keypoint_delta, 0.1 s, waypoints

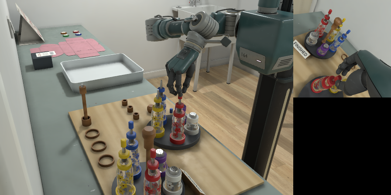R 115 389 786, 0 100 0, -76 0 -65, 14, tips 14 32 125, 24 58 126, 6 64 126, -10 43 57, -22 42 52. Base. Camera 621, 0 47 88, 100 0 0

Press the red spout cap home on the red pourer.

R497492499504501502497501496t500499500i500506500m500499500r500498506l500499504 B500500500
